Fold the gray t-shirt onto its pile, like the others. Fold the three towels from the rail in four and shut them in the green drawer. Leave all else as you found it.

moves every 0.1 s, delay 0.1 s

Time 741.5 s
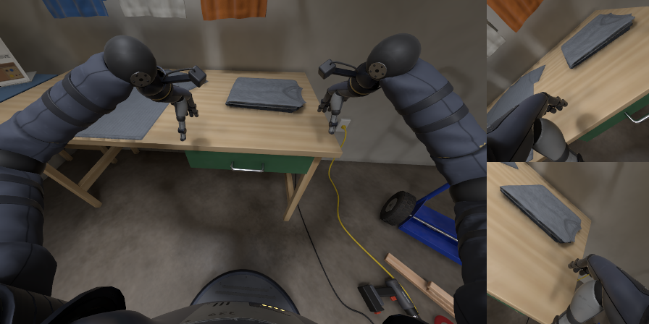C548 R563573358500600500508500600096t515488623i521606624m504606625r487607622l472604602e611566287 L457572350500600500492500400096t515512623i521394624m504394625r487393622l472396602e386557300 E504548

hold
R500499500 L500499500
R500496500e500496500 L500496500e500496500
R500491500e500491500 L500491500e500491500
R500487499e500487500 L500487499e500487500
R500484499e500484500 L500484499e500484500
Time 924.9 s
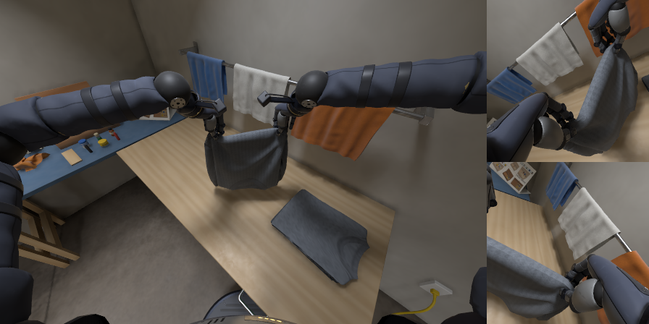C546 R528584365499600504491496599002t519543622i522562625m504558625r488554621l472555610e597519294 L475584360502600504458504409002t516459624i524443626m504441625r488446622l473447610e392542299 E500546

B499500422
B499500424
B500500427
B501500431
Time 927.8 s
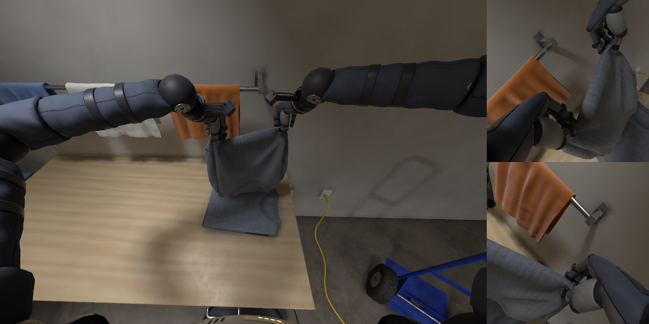C546 R530584368499600503479497598002t517543622i522562625m504559625r488554621l472555610e599521293 L478584355503600502468503405001t517459624i525443626m504442625r488447622l473447610e393541300 E500546

R506500504499491500500 L510500489499492499500
R506500505499491500500 L512500488498492499500
R507500505499491499500 L513500488498492498500
R508499504499491500500 L514500488499492498500
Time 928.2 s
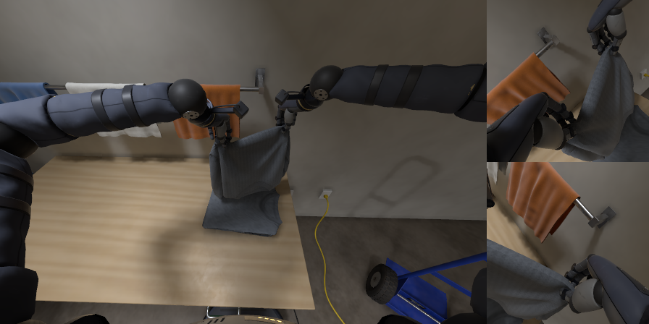C546 R533584370499600501466499594002t518543622i522562625m504559625r488554621l472555610e602524293 L483584351506600501480502402001t517459624i525443626m504442625r488447622l473447610e397540303 E500546

R507500503499490500500 L514500488499491498500
R507500503500490500500 L515500487498491498500
R508500503500491500500 L516500487498491498500e518494508
R509501503500491500500 L517501487498491498500e519494508
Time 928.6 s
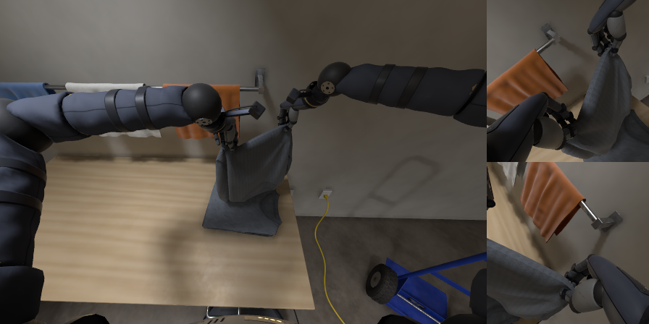C546 R536584371500600500453500588002t518543622i522562625m504559625r488554621l472555610e604528293 L489584345509600500493500400001t517459624i525443626m504441625r488447622l473447610e403539306 E500546

R509500503500490500500 L519501487499491498500e520494508
R509501502500490500500 L520500487499491498500
R509500502500490500500 L520500487498491498500
R509501502500490500500 L521500487498491498500
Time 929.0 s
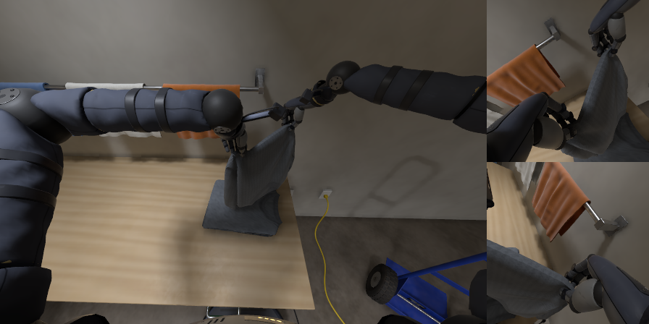C546 R540584373500600500441500580002t518543622i522562625m504559625r488554621l472555610e606532292 L497584340513599499507498400001t516459624i525443626m504441625r488447622l473447610e412536309 E500546

R508500503500490500500e501505501 L521501488499491497500
R508501502500490500500 L521501488499490497500
R507500501500490500500 L521501488498490498500
R507501501500490500500 L522501488498491498500
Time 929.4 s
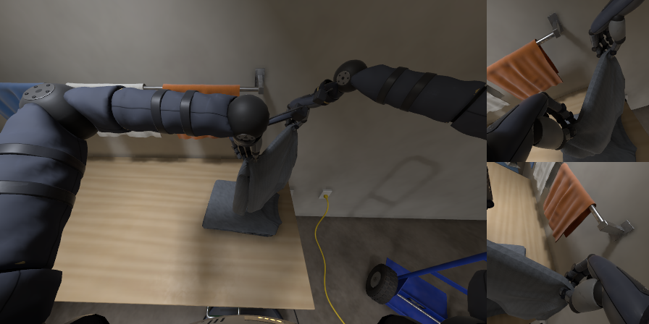C546 R544585374500600500429500570002t519543622i522562625m504558625r488554621l472555610e607535293 L507585334517599499521496402001t516459624i525443626m504441625r488447622l473447610e423536312 E500546

R507501501500491500500 L522501489499491497500
R507501500500491500500 L522501490498491497500
R506500500500490500500 L521500491498491497500
R505500500500490500500 L520501491498491497500e525497500
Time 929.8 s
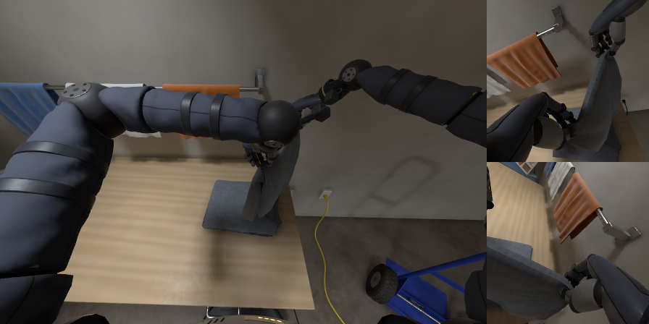C546 R547585374500600500419500559002t519543622i521562625m504558625r488554621l472555610e607538293 L516585330521598499535492407001t516459624i525443626m504441625r488447622l473447610e435536314 E500546

R504501499500490500500 L520501491498491497500
R504501499500491500500 L519501492498492497500e523494498
R503501500500491500500 L519501492497492497500e522489496
R503501499499491500500 L519501493497492498500
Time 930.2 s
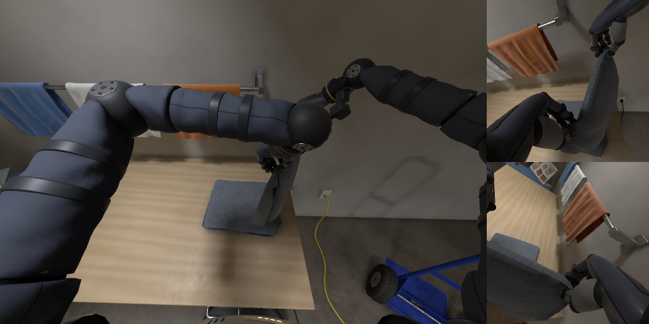C546 R549586374500600501412500547002t519543622i521562625m504558625r488554621l472555610e606541294 L525586326525597499546487412001t516459624i525443626m504441625r488447622l473447610e445535314 E500546

R503501499500491500500 L518501493498493498500
R503501499500492500500 L517501493498493497500
R503501499500492500500 L517501494498493497500
R502500499500492500500 L516501495498493498500e518495495
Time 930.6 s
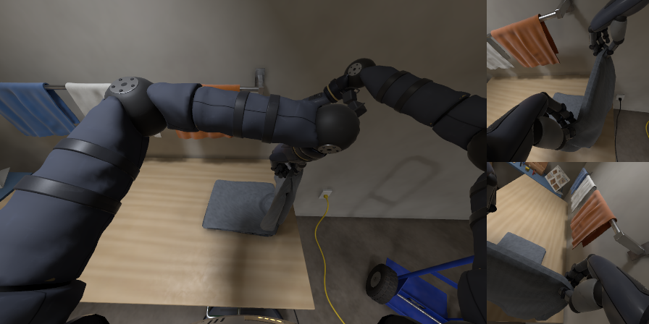C546 R551587374500600500406500535002t519543622i521562625m504558625r488554621l472555610e605543296 L534586323529596498555482419001t515459624i525443626m504441625r488447622l473447610e455534313 E500546

R502501499500493500500 L516501495498493498500e517488493
R501501499500493500500 L515500495499494497500e516492494
R501501498500493500500 L514501495499495498500e514500496
R501501498500494500500 L512501496498495498500e512503497
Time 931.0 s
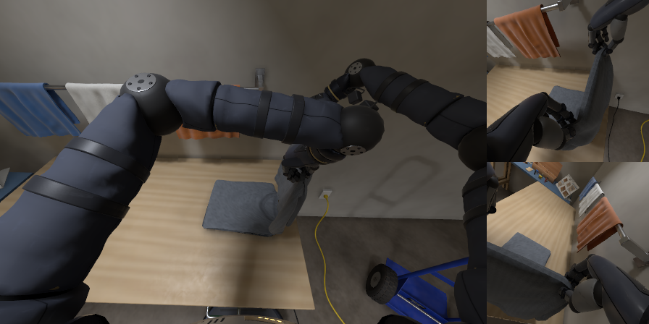C546 R551587374499600500403499524002t519543622i521562625m504558625r488554621l472555610e603544298 L541587321532595499563478425001t515459624i525443626m504441625r488447622l473447610e462532310 E500546

R501501499500495499500 L511501497498495498500
L507500498
R500500500500499500500
hold
